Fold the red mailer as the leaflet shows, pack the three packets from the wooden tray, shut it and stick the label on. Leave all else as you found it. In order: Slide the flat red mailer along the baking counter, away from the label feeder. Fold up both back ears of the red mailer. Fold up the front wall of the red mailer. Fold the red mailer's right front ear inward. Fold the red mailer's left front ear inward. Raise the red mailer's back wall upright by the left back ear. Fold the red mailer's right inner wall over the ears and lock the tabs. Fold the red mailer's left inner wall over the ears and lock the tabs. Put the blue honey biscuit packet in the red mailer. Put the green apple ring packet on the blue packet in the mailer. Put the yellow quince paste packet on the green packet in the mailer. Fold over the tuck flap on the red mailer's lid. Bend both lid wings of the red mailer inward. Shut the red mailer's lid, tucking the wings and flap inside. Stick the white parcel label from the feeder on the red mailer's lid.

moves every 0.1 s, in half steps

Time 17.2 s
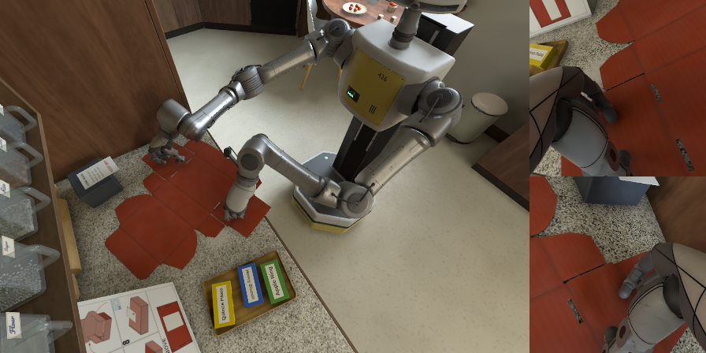C558 R413683380517598490402518510024t515522622i517578622m507547581r489544571e486649450 L478683335501598519545483587023t515478622i518424621m506453580r489457571e568667333

R546512522e492534542 L516510491
R559512528i499503503 L522508489i498493504
R566512530i499503503 L524508489i498492504
R567512530i499503504 L523510487i498492504
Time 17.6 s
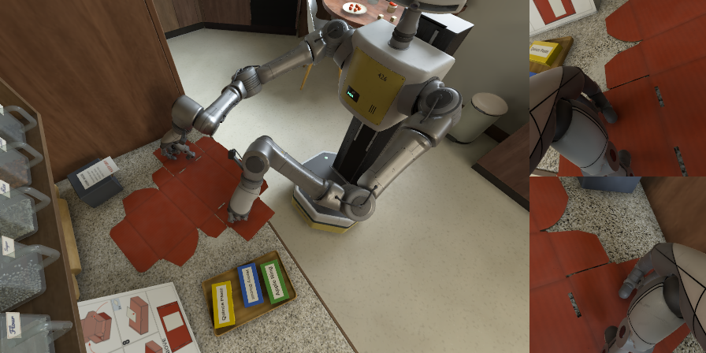C558 R422683384516598490402517510024t515523622i517578622m507547581r489544571e484657461 L480683333501598519545483587023t515478622i518425621m506453580r489457571e571668331

R567512528 L523510487i498491504
R569514527 L521510487
R569514527i499504503 L520510490i498490504
R571514527e509534529 L520512490i498490504
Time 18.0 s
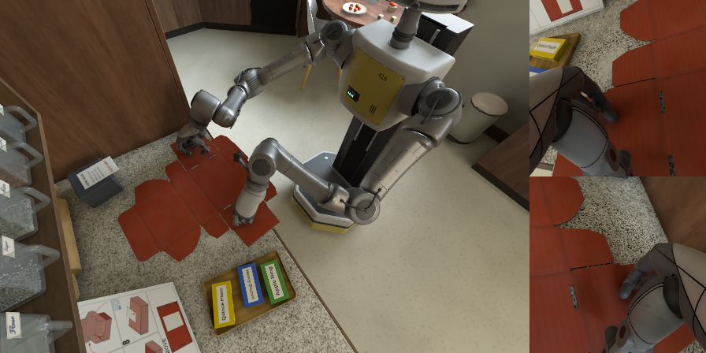C558 R437683391515598490402516510024t515523622i517578623m507547581r489544571e485665469 L485683330501598519546483587024t515478622i517423622m506453580r489457571e574670329

R570514525i499504503e505524532 L520512492
R568514523e496508537 L520512492i498491504
R558514520i499505503e492496536 L517514495i498491504
R544514514i498505504e490488530 L513514496
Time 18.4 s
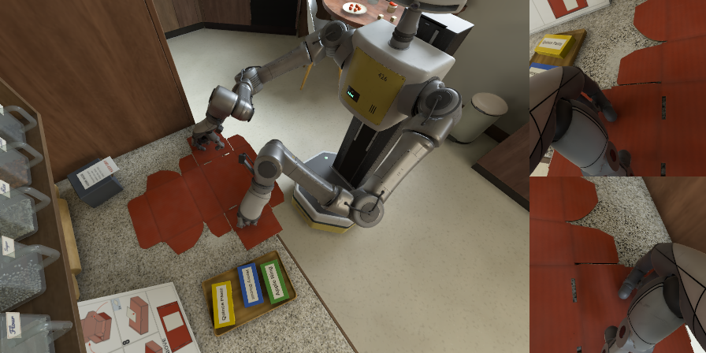C558 R449683396515598490402516510024t515523622i517578623m507547581r489544571e484667477 L488683329500598519546483587024t515478622i517421623m506453580r489457571e577671327

R525514507i498506504e494492516
hold
Li497491504
R504516501
